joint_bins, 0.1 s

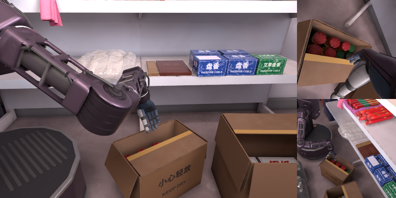R joints 24 58 -43 109 40 -80 -5, 408 -319 343, -20 -56 -81, 72 48 -51, 81, tips 13 -10 103, 18 89 104, 3 90 105, -11 90 102, -24 88 86. Torso joints 217. Camera -45 -713 765, 67 59 -45, 66 -75 0

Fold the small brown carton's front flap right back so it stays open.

135 126 120 122 129 130 124 255 128 128 128 128 128 128 128 128 128 128 128 128 128 128 128 127
